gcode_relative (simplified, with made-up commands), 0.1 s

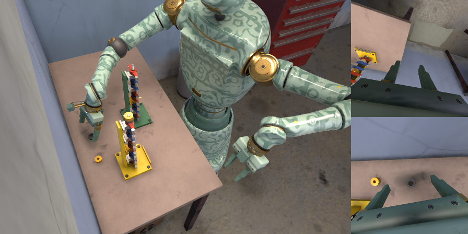R 659 -155 63, 34 -1 -94, -7 -100 -2, 107. L 405 401 206, 42 -9 -90, 21 98 0, 48. Base. Camera 869 511 1018, -46 -40 -80, -74 67 8

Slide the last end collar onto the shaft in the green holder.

T1 G91 G1 X-1.0 Y0.6 Z-14.6 A-0.5 B-0.1 C0.0 S67.4
